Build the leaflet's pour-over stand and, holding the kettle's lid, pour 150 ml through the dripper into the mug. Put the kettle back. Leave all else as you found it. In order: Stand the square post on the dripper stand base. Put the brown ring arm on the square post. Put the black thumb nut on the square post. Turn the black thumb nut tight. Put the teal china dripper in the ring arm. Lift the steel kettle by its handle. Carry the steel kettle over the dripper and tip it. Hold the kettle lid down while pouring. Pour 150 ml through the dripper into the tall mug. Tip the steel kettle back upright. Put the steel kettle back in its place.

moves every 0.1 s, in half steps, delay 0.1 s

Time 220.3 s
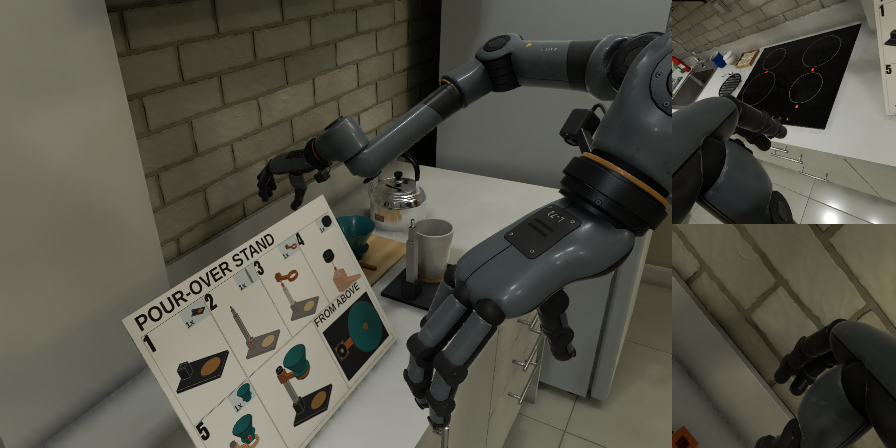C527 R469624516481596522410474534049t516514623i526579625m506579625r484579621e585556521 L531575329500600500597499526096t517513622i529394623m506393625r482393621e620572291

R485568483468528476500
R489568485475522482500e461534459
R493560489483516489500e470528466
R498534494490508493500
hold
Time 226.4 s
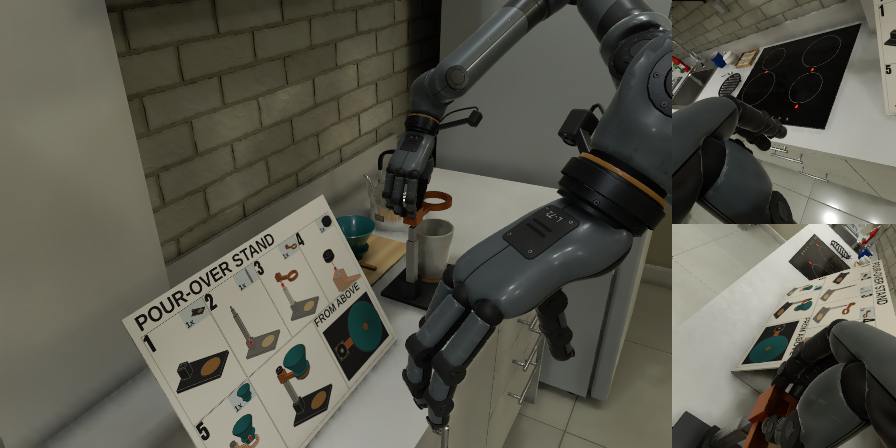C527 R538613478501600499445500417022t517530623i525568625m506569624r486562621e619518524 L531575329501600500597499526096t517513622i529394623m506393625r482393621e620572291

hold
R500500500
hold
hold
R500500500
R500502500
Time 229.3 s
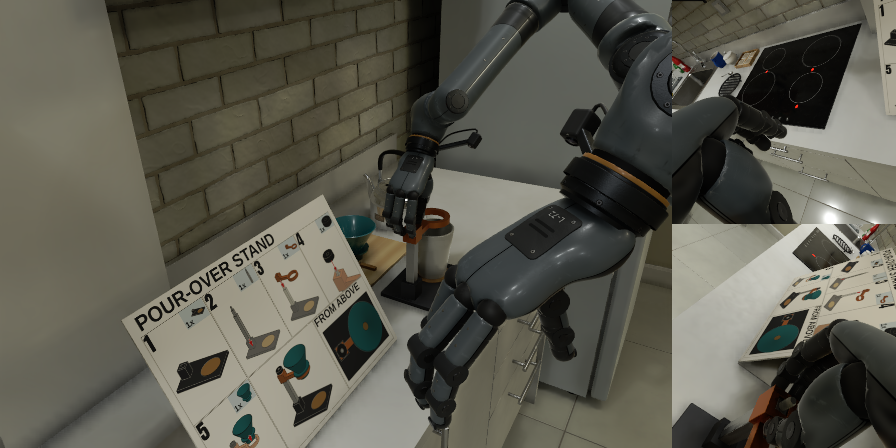C527 R538623478500600500444500417023t516529623i525568625m506569625r486562621e614521525 L531575329501600501597499526096t517513622i529394623m506393625r482393621e620572291

Rt500500499i500502500m500503500r500503500
Rt500499500i500503500m500503500r500504500
Rt500489500i501508500m500508500r499511500
R492498505500506500500t501485500i501511500m500510500r499515500
R475494516502522500500t501488500i501507500m500507500
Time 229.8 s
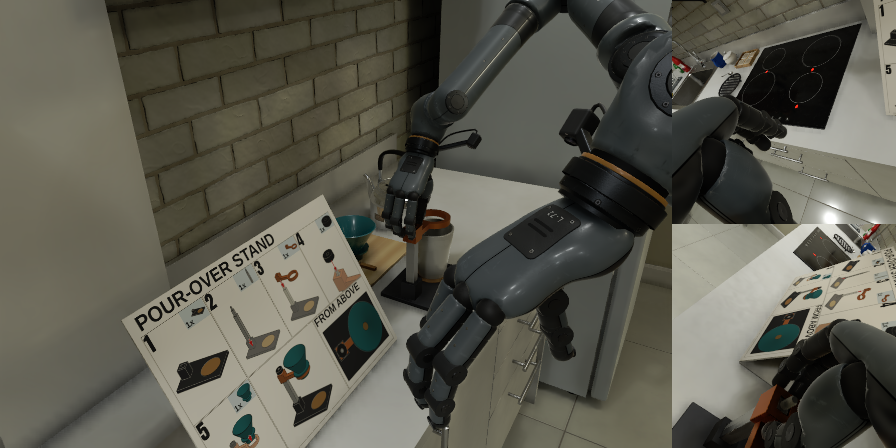C527 R538623478501600500444500417033t516525623i526573625m506574625r486568621e614521525 L531575329501600500597499526096t517513622i529394623m506393625r482393621e620572291

R460498525502534500500t501495500m500502500
R458506527502538500500
R458514523502538502500
R465516518502534504500
R473514510500530504500
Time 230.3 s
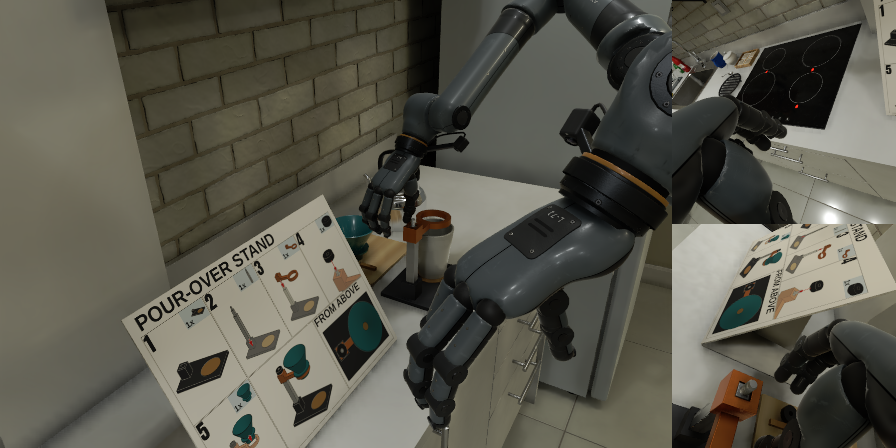C527 R528625484501600502423502437050t517513623i527580625m506580625r484580621e611521525 L531575329501600500597499526096t517513622i529394623m506393625r482393621e620572291

R477510506498526502500
R477514506500528502500
R471518508500538504500
R466520506500546506500
R462518501500550506500
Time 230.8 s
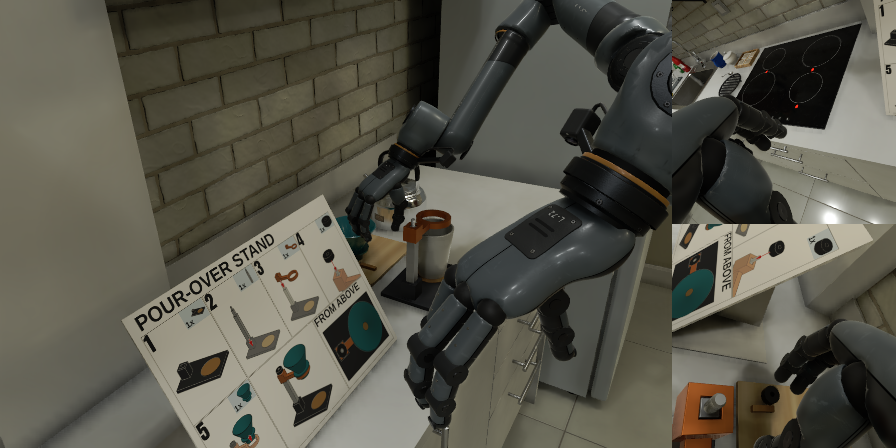C527 R521629487500600502407501462050t517514623i527580625m506580625r484580621e608527527 L531575329500600501597499526096t517513622i529394623m506393625r482393621e620572291

R462518497498550506500
R464516494498550506500
R467516490498550504500
R467516490498550502500
R465520490496552500500
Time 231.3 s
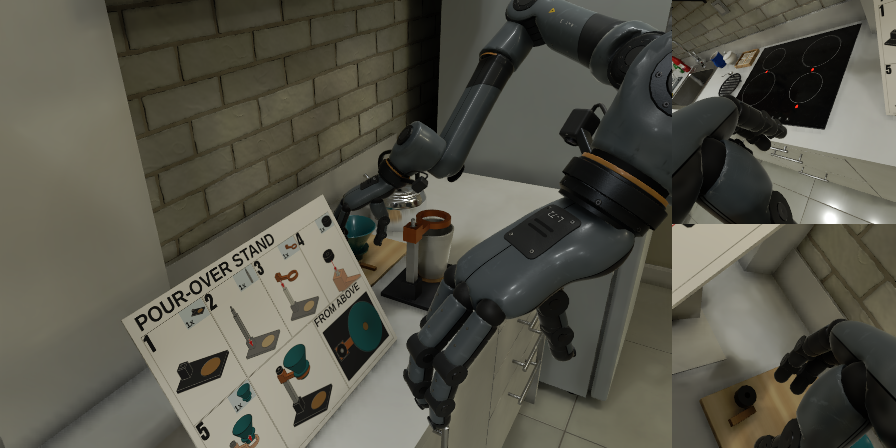C527 R511634486497600502400496508050t517514623i527580625m506580625r484580621e599537527 L531575329501600500597499526096t517513622i529394623m506393625r482393621e620572291

R461522491496550500500
R460528495496546498500
R464536500496540496500
R472538500498530496500
R486524501500516498500
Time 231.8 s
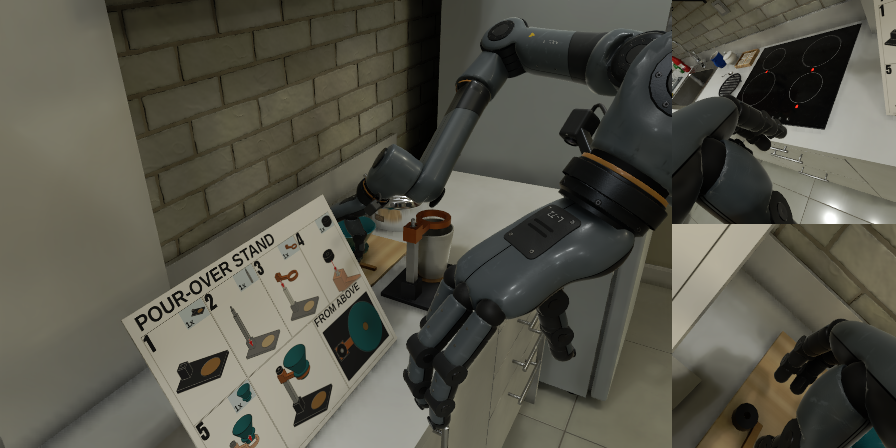C527 R501641485499600500413499550050t517514623i527580625m506580625r484580621e587551523 L531575329501600500597499526096t517513622i529394623m506393625r482393621e620572291

hold
hold
hold
hold
R500498500500498500500
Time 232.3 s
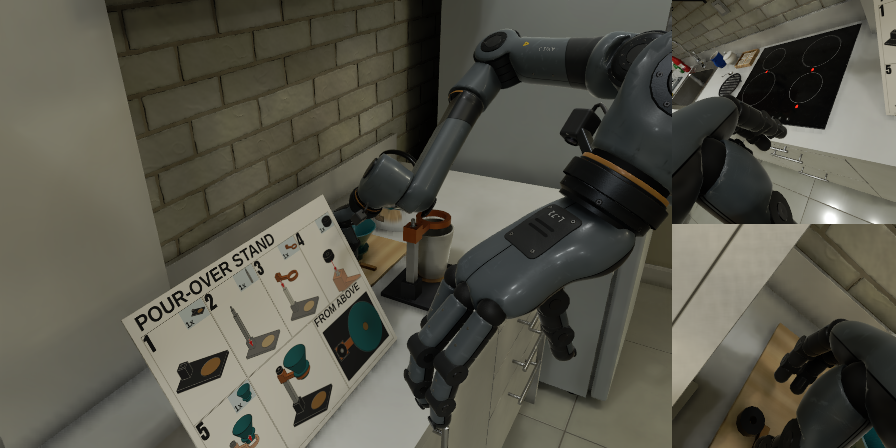C527 R499644485500600500417500556050t517514623i527580625m506580625r484580621e584555521 L531575329500600500597499526096t517513622i529394623m506393625r482393621e620572291

R500490500500490500500
R500482500500478500500
R502480500500466500500
R502482500500458500500
R500486500500452500500
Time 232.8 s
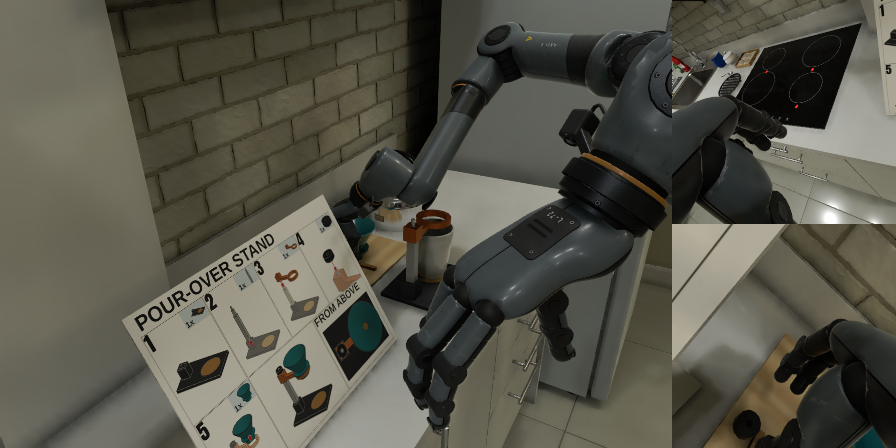C527 R499641485500600500410500543050t517514623i527580625m506580625r484580621e587551523 L531575329501600501597499526096t517513622i529394623m506393625r482393621e620572291

R500490502500448500500
R500494502500448500500
R500496502500448500500
R500498500500448500500
R500500500500448500500
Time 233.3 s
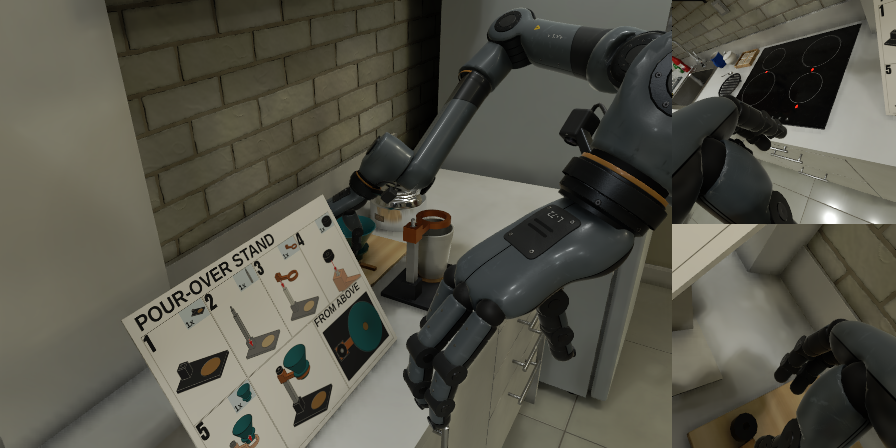C527 R499639485500600500400500496050t517514623i527580625m506580625r484580621e592545525 L531575329501600501597499526096t517513622i529394623m506393625r482393621e620572291

R500500502500448500500
R498500502500450500500
R498502502502456500500
R500502502502462500500
R500504502502464500500
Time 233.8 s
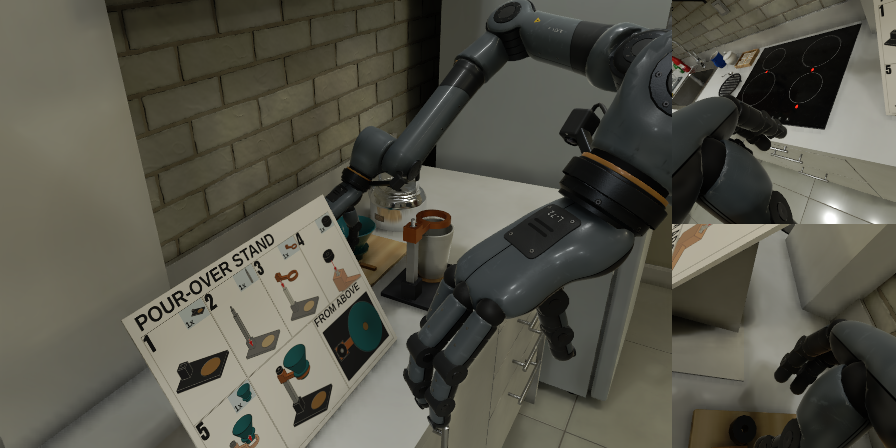C527 R499639485500600500412500452050t517514623i527580625m506580625r484580621e589541523 L531575329501600500597499526096t517513622i529394623m506393625r482393621e620572291

R500504500502458500500
R502506500502450498500
R502506500502446498500
R502508498500444498500
R502508498500446498500
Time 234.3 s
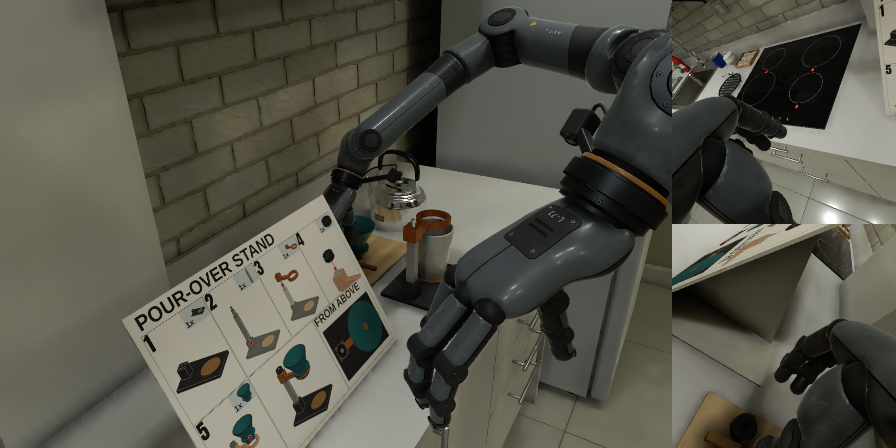C527 R499640485500600501440500420050t517514623i527580625m506580625r484580621e585545521 L531575329500600500597499526096t517513622i529394623m506393625r482393621e620572291

R502508500500446498500
R502508500500446498500
R502510500502448500500
R500508500502448500500
R500508500502448498500
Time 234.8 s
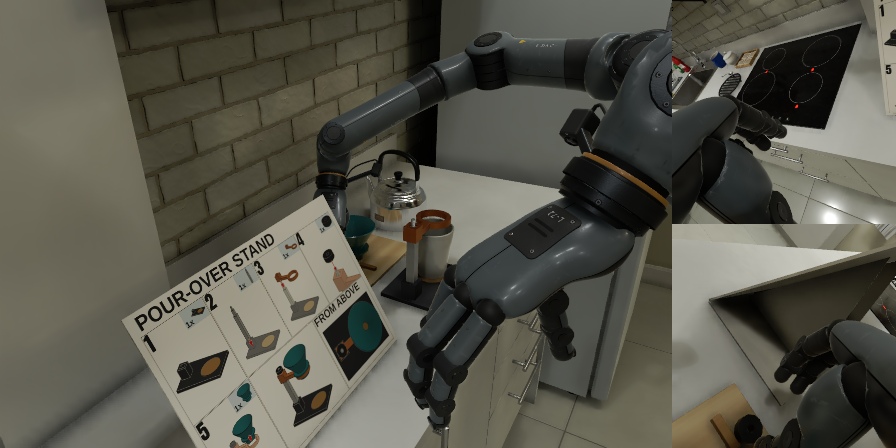C527 R499642485500600500487500401050t517514623i527580625m506580625r484580621e577555516 L531575329501600500597499526096t517513622i529394623m506393625r482393621e620572291

R500508500500446498500
R502508500500448500500
R500504500502458500500
R500502500502468500500
R500500500502482500500
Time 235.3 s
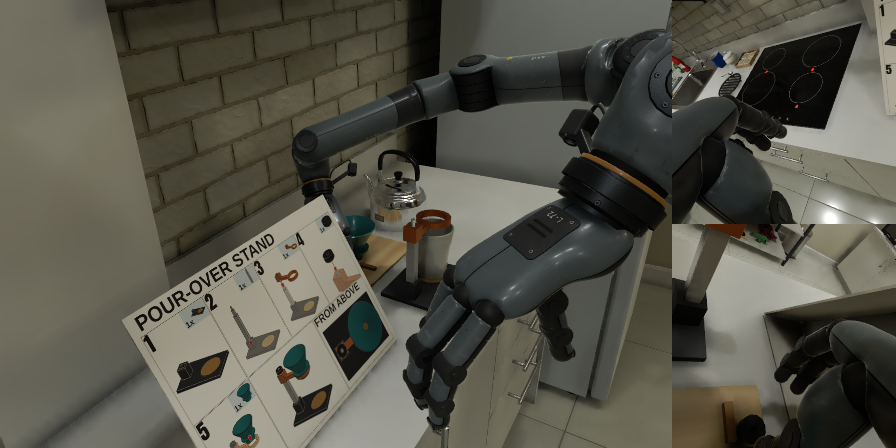C527 R499644485500600499533499406050t517514623i527580625m506580625r484580621e568563505 L531575329501600500597499526096t517513622i529394623m506393625r482393621e620572291

hold
hold
hold
R496522504t500502501i500498500m500498500r500498500
R493542508t500505500
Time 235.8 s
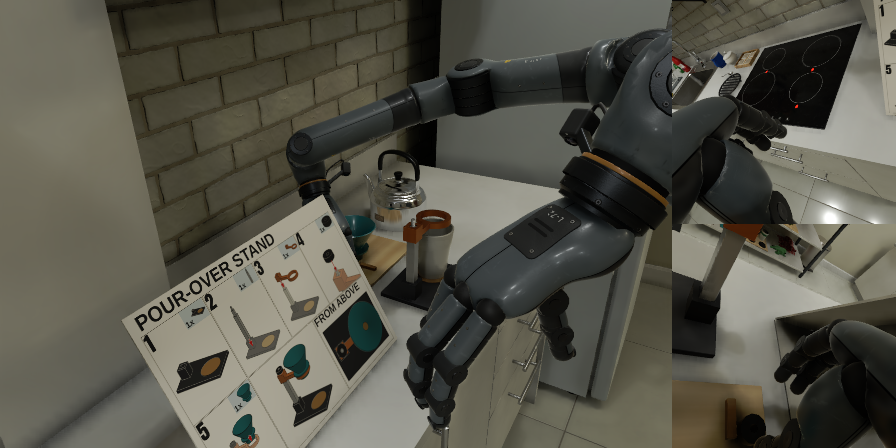C527 R499645485499600500541500409050t517514623i527580625m506580625r484580621e567564503 L531575329501600500597499526096t517513622i529394623m506393625r482393621e620572291

R496544504t500502500
R498536502t500505500i500497500m500498500
R502528500t500499500i500499500m500499500
R502522500
R502516500m500501500
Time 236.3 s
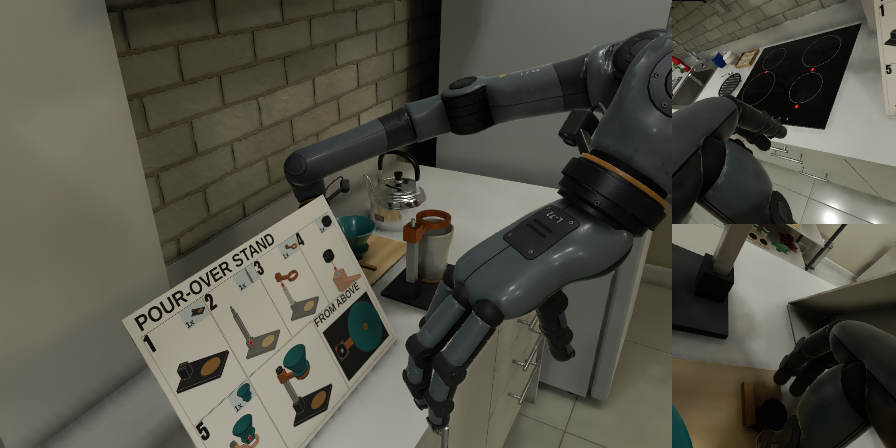C527 R498655486500600500541500409043t517518623i526577625m506577625r485578621e564570496 L531575329501600500597499526096t517513622i529394623m506393625r482393621e620572291

R500514500
R500512502
R500508498500500498500
hold
hold
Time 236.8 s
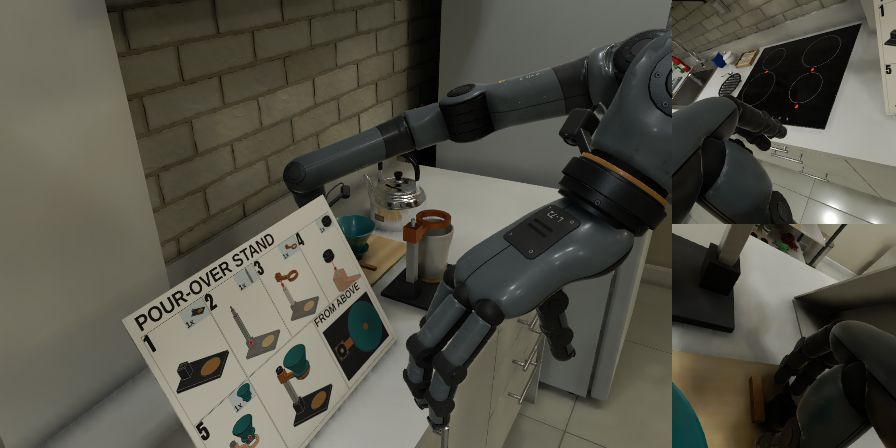C527 R498658486500600500541500409045t517516623i526577625m506578625r485578621e562573492 L531575329501600500597499526096t517513622i529394623m506393625r482393621e620572291

hold
Rt500505500i500495500m500495500r500495500
hold
Ri500495500m500495500r500495500
Rt500504500i500495500m500495500r500495500
Ri500495500m500495500r500495500
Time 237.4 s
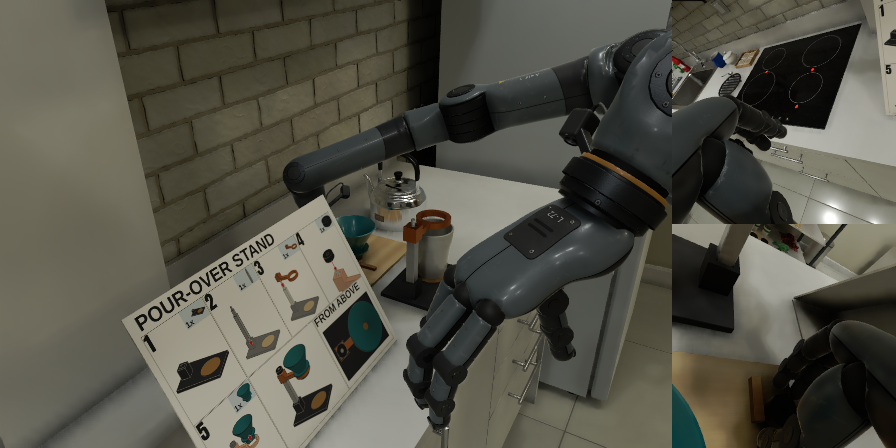C527 R498658486500600500541500409036t517520623i526572625m506573625r485573621e562573492 L531575329501600500597499526096t517513622i529394623m506393625r482393621e620572291

Rt500503500i500495500m500495500r500495500
Rt500504500i500495500m500495500r500495500
Rt500504500i500495500m500495500r500495500
Rt500504500i500495500m500494500r500495500
Rt500499500i500495500m500500499r500495500
